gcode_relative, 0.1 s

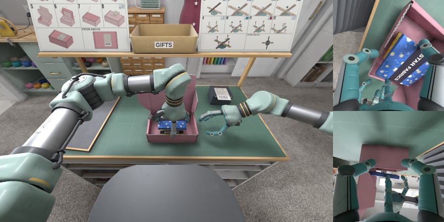R 467 -186 84, 6 79 -61, -90 32 31, 66, tips 0 -41 146, 36 21 147, -35 20 147. L 431 -28 106, 0 0 -100, 49 87 0, 111, tips 0 80 146, 30 -17 145, -65 -40 147. Base. Head 0 46. Camera 106 -2 546, 69 0 -72, 0 -100 0

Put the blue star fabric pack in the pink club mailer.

T1 G91 G1 X0.0 Y0.0 Z0.0 A0.0 B0.0 C0.0 S65.9
T2 G91 G1 X0.1 Y0.2 Z-10.1 A0.0 B0.0 C0.0 S96.2
